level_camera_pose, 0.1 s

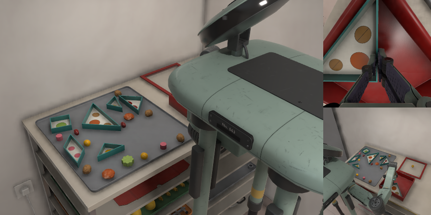R 197 825 1242, 2 100 -1, -98 2 18, 3. Base. Camera 868, 0 55 83, 100 1 0
R549706561502600499402502518003 B500500500

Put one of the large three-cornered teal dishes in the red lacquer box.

R549707561502600499402502518000
